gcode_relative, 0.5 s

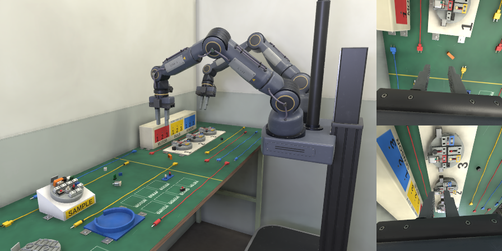R 583 -137 163, 0 41 -91, -100 -1 0, 18. L 584 289 165, 0 0 -100, -100 -1 0, 34. Base. Camera -160 1399 483, 47 -85 -24, -88 -48 -1

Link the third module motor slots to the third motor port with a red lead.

T1 G91 G1 X19.9 Y-33.5 Z-24.8 A0.0 B0.0 C-0.2 S17.7
T2 G91 G1 X30.6 Y-5.0 Z-36.6 A0.0 B0.0 C-0.5 S34.3
